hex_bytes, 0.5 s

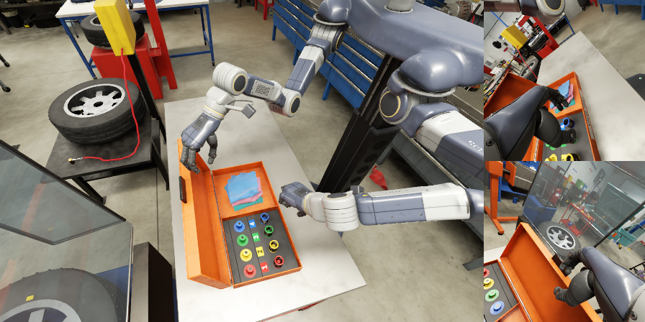R -114 477 382, -4 98 -18, -75 -15 -65, 34, tips 15 22 124, 24 71 125, 6 71 125, -10 40 66, -22 39 60. L 160 628 333, -3 100 6, 45 7 -89, 46, tips 15 -16 124, 24 -77 125, 7 -78 125, -10 -40 66, -21 -39 60. Base. Camera 817, -1 77 63, 100 1 0

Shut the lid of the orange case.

7839A780F7979CDBBAA5B80080080080080080080080080080080080080080080089D9F57C87F37FD7CB7AD7FE8178008007E88008017F2801800800800800800800800800800
